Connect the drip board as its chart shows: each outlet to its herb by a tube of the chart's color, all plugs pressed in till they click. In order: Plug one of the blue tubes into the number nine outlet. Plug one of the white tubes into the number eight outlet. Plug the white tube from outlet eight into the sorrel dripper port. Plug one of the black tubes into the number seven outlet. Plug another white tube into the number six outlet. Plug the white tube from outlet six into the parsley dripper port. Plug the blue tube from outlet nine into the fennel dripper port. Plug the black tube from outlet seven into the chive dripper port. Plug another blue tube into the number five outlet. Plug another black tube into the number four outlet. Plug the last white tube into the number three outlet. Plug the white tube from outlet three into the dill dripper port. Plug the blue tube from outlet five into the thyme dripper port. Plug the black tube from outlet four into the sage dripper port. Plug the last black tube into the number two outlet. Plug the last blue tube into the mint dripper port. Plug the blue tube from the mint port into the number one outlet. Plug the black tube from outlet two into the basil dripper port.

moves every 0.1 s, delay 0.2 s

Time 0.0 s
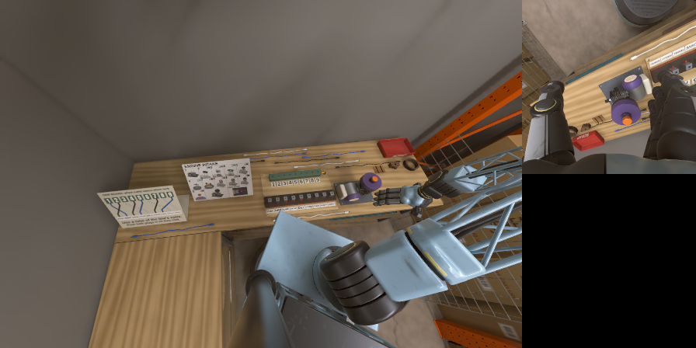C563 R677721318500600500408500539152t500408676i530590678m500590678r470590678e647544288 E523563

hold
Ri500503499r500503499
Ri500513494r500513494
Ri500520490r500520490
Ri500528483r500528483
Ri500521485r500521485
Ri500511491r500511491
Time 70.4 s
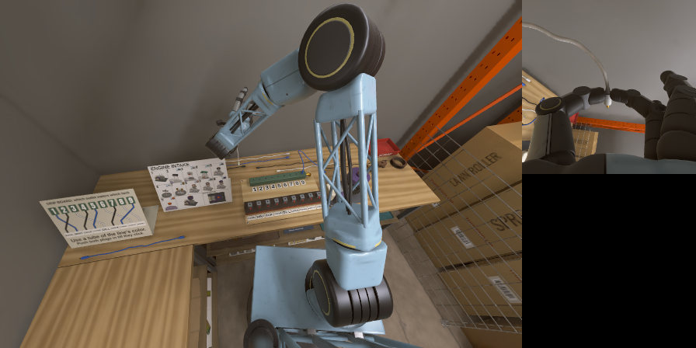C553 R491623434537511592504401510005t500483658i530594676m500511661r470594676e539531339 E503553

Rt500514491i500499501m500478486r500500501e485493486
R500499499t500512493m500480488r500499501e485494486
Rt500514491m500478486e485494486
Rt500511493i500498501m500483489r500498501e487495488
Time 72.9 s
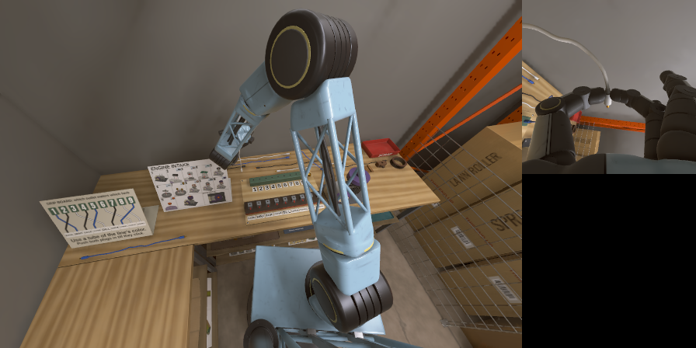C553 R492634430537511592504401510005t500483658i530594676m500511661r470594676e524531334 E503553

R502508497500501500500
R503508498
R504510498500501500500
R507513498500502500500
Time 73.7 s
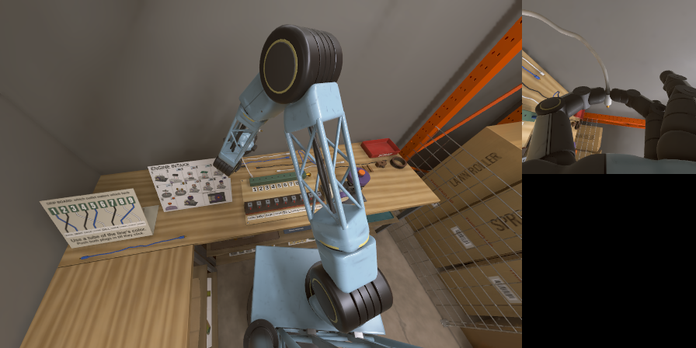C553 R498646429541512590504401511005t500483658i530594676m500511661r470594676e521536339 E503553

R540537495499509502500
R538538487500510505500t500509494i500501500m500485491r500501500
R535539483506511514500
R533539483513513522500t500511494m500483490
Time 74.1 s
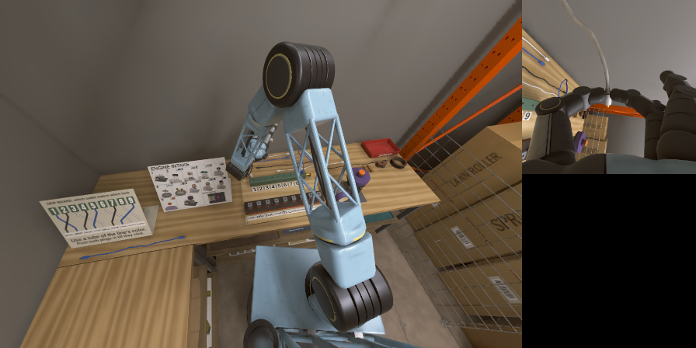C553 R515662428551515585508401512005t500483658i530594676m500511661r470594676e523544348 E503553

R531539487516513526500t500512492m500480488e514530527
R528537492518512527500t500514491m500477485e517530527
R527535495520510527500t500516490m500475483e517531525
R525534496521509526500t500517489m500474482e518531524
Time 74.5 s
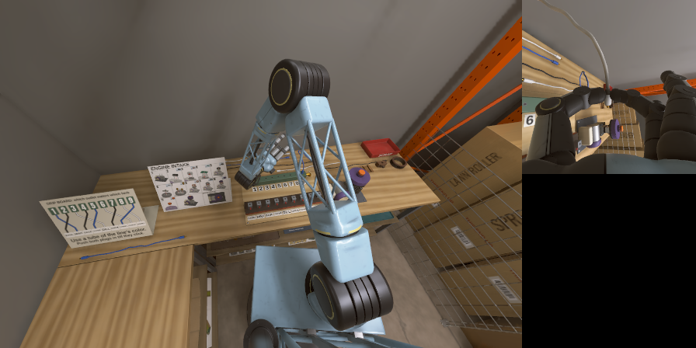C553 R529678421560518578541409489005t500483658i530595676m500511661r470595676e526555359 E503553

R525534497521508526500
R525535499522507527500
R527538500523506527500
R529541501523506527500
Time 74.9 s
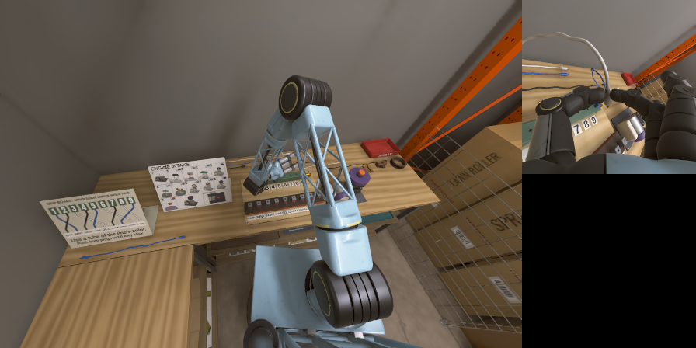C553 R540694420563519575568441457005t500483658i530595676m500512661r470595676e534570369 E503553

R529544503521506525500
R528546506518505521500
R526543512512503514500
R523537518
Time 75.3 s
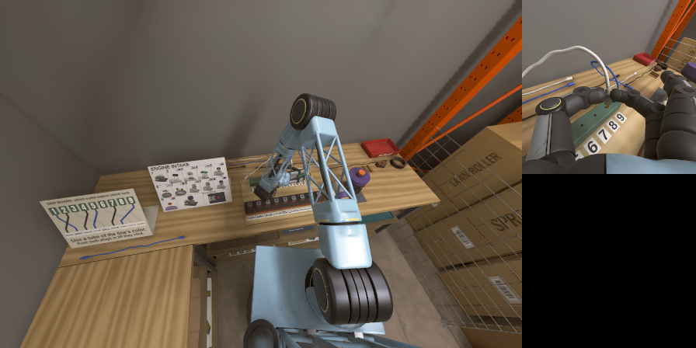C553 R552712421563519575577488438005t500483658i530595676m500512661r470595676e546588379 E503553

R519524520501499501500
R515510518
R510501512
R504499505
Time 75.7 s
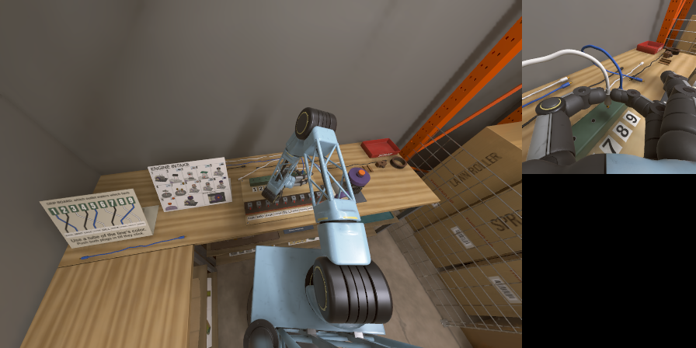C553 R562726428563518575577500436005t500483658i530595676m500512661r470595676e553603383 E503553

Rt500515490i500499500m500476484r500499500
R500499500t500511493i500496502m500481489r500496501
R501500500500500501500t500508495m500487493r500496502
Ri500498501r500499501
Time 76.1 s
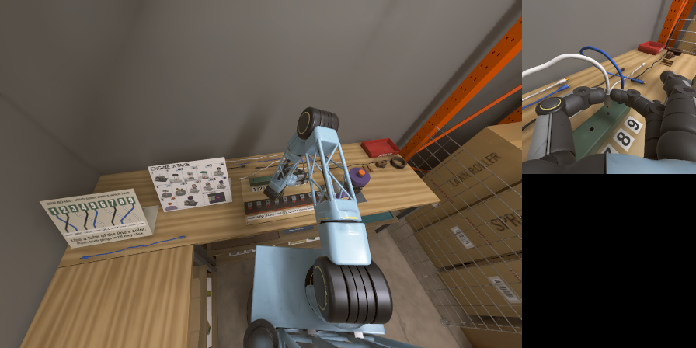C553 R563726431563518576577500436005t500483658i530594676m500512661r470594676e554602383 E503553

Ri500501499r500501500
Rr500502499
hold
hold
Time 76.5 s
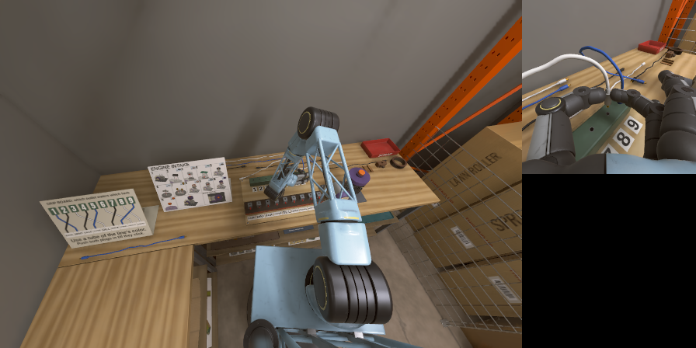C553 R563726431563519576577500436005t500483658i530592677m500512662r470592677e555602383 E503553

hold
hold
hold
hold
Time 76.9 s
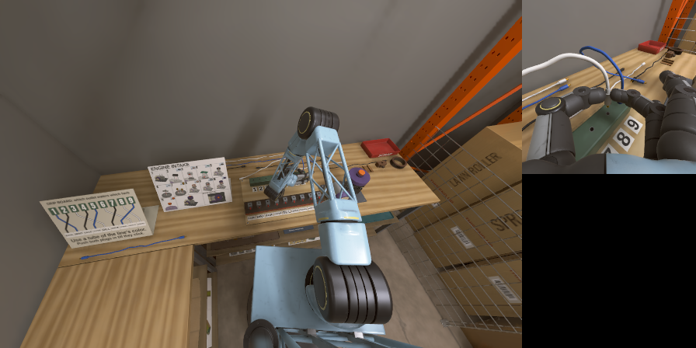C553 R563726431563519576577500436005t500483658i530593677m500512662r470593677e555602383 E503553

R499504497502501502500
R498508495503501503500
R499508496502501502500
R500505499
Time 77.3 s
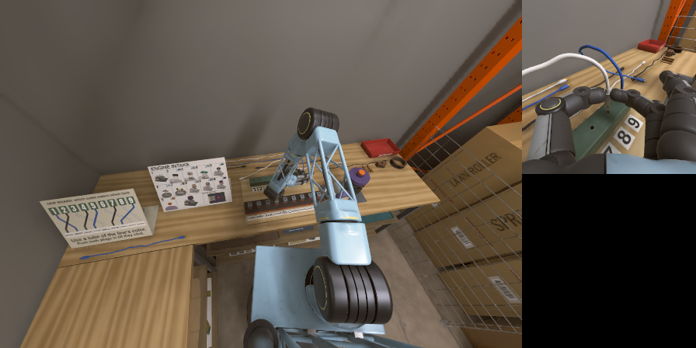C553 R563727430563519575576503435005t500483658i530593677m500512662r470594677e555603383 E503553

R500504500
R500504501
R500503501
R501503500
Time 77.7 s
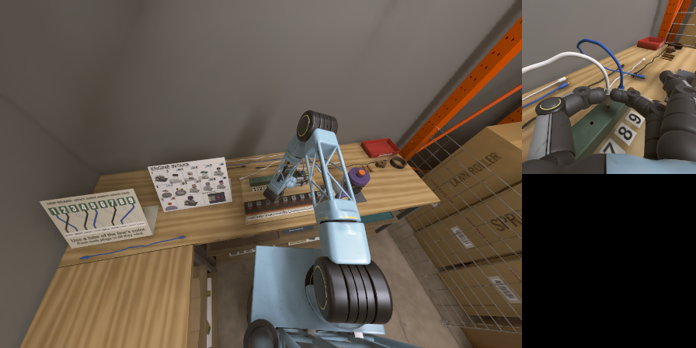C553 R563730430563519575576504435005t500483658i530593677m500512662r470594677e555606384 E503553

hold
Rt500509494i500501500m500485491r500501500
Rt500511493m500483489
Rt500512492i500501500m500480487
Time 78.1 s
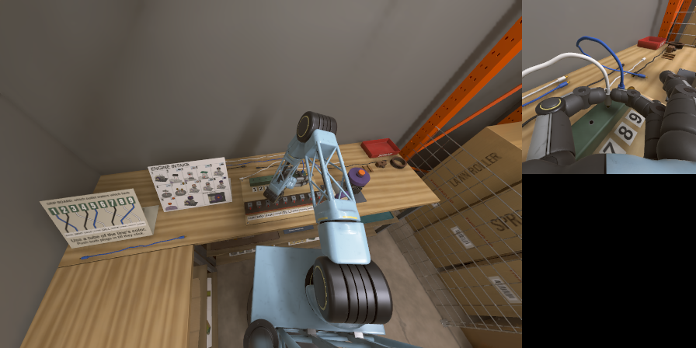C553 R563731430563519575576504435005t500483658i530593677m500512662r470594677e555607384 E503553

Rt500514491m500478485
Rt500515490m500476484
R499501499t500516489m500473482
R498501498
R498501497
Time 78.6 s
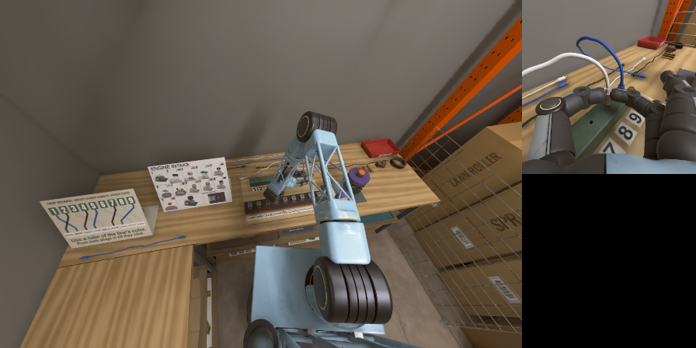C553 R563731430563519575576504435005t500483658i530595676m500512662r470595677e555607384 E503553

R498503498
R499506499
R499508499
R499508499
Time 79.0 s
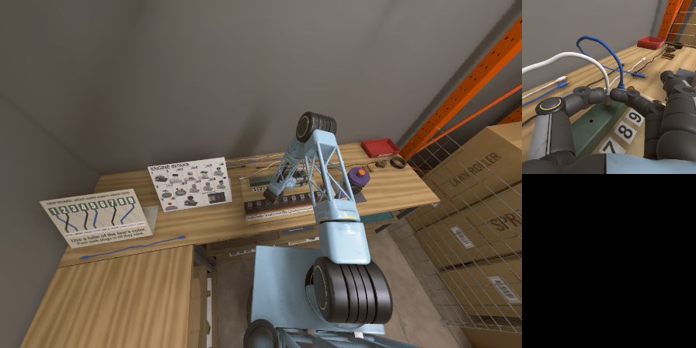C553 R563731429563518575576504435005t500483658i530595676m500511662r470595677e554608384 E503553

R499509499
R499509500
hold
Rt500516490m500473480
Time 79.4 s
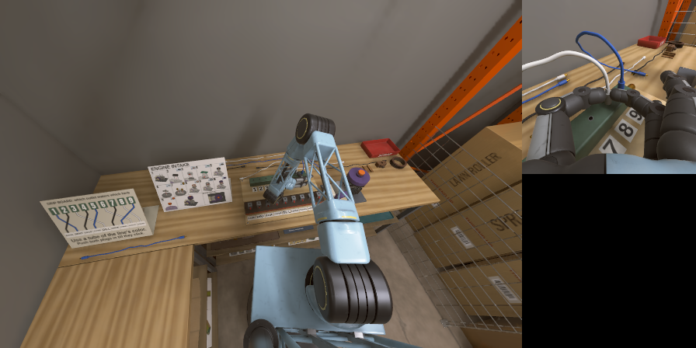C553 R563733430563518575576504435005t500483658i530595676m500511662r470595677e554610385 E503553

R499503499
R499502499
hold
hold
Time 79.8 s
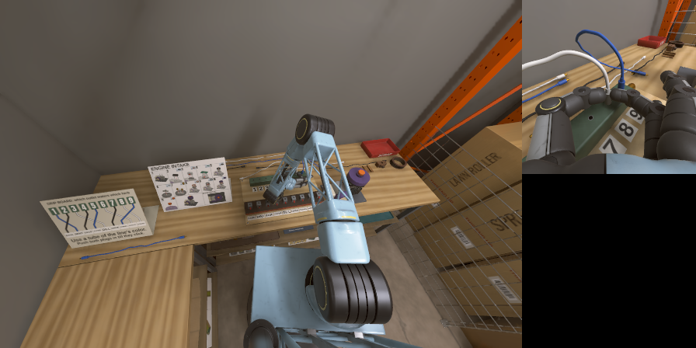C553 R563733430563518575576504435005t500483658i530595676m500511662r470595677e554610385 E503553

R500501500t500509495m500484490
R500500500t500501499m500498499
R500499500t500499500m500501500
hold
Rt500499500m500501500
R499499499t500498500m500501500
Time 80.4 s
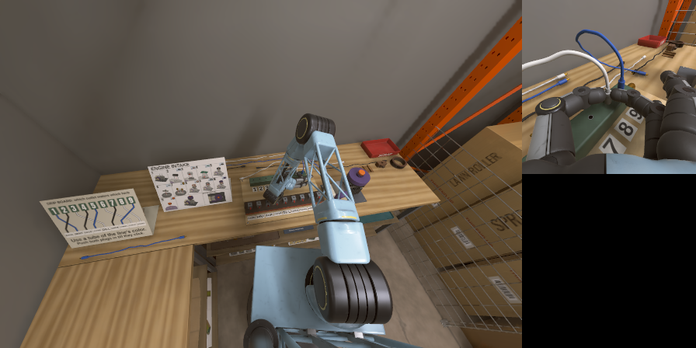C553 R563733429563519575576504435006t500483658i530595676m500512662r470595677e554610384 E503553

R491496490t500494500m500504500
R482490480t500493500i500515492m500509499r500515492
R478472478498500502500t500496500i500520489m500506498r500519490
R480455482495500504500t500499500i500523485m500503498r500518489e509451490
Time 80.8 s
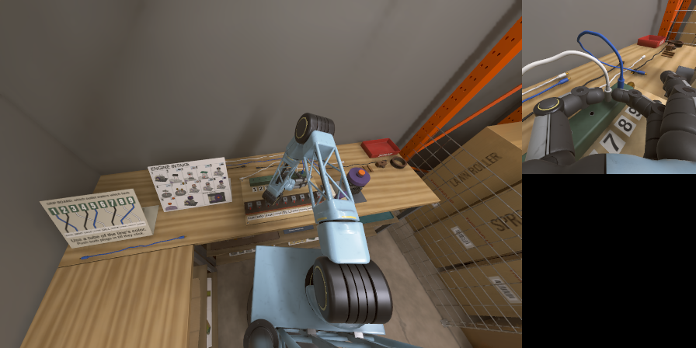C553 R560732426563519575576504435013t500479658i530595676m500515662r470595676e553609384 E503553

R483453490491500508500t500502500i500515489r500513490e533444486
R485459498487501511500i500510492m500499500r500510492e544444482
R485462503485501513500i500506495r500509492e539440476
R481463504483500514500i500504497r500506495e534438470
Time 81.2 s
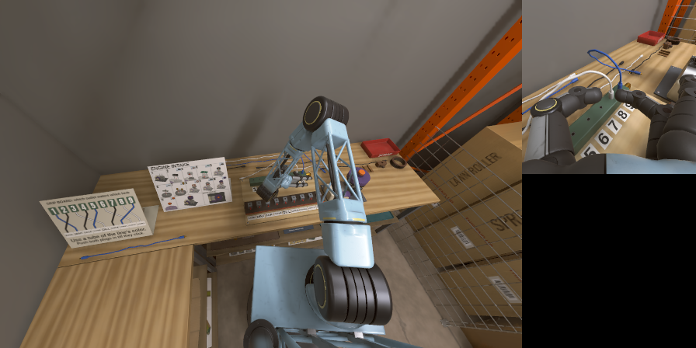C553 R551715420561532573576504435019t500477658i530619661m500520660r470616664e558592381 E503553

R477463504480500516500r500504497e535440465
R476465505479500518500e536447464
R474467507478500519500e535457466
R471470508478500520500e533471472
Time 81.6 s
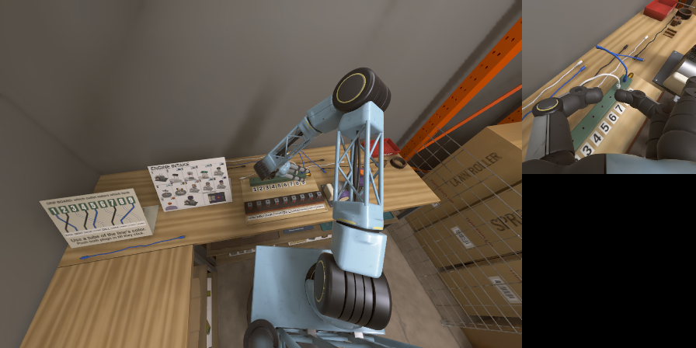C553 R542699421551562560574503433017t500478658i530625657m500519660r470625657e573567369 E503553

R469474508478501521500e532486480
R468478509479504521500e531502492
R466483509480507522500e529517502
R463489509481510522500e524529511
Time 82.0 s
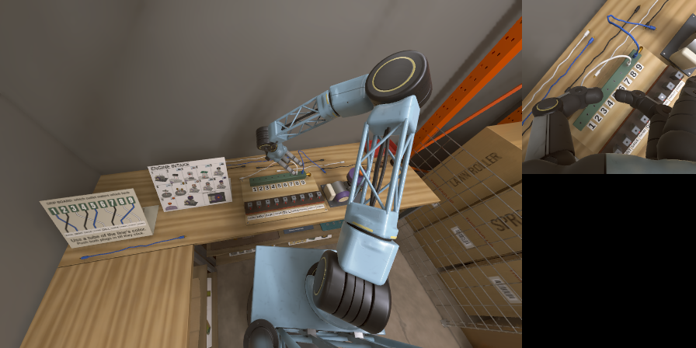C553 R529688423531588535572502431017t500478658i530625657m500519660r470625657e586554357 E503553

R460495510481512521500
R458502510481515519500
R455511510481518517500
R453523510484522513500
